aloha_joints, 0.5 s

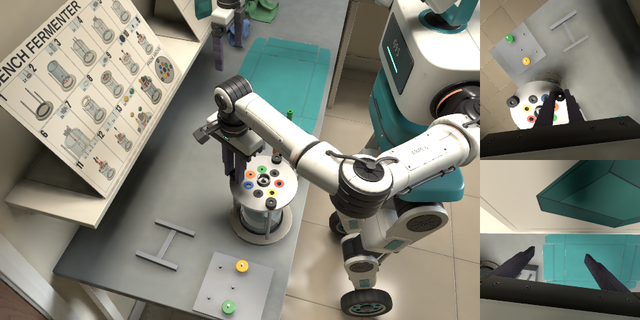R joints 103 37 -97 76 -80 93 -118, 550 -240 232, 0 0 -100, -39 -92 0, 128. L joints 98 37 -94 85 -84 91 -84, 522 199 194, 0 0 -100, 74 -67 0, 24. Torso joints 388. Base. Camera 501 791 973, 1 -63 -77, -100 -2 0
[1.702, 0.640, -1.639, 1.490, -1.467, 1.589, -1.461, 0.19, 1.797, 0.645, -1.688, 1.324, -1.399, 1.631, -2.067, 1.00, 0.388, 0.000, 0.000, 0.000]

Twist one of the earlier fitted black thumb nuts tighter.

[1.697, 0.644, -1.631, 1.496, -1.472, 1.592, -1.634, 0.28, 1.798, 0.646, -1.688, 1.325, -1.399, 1.631, -2.067, 1.00, 0.388, 0.000, 0.000, 0.000]
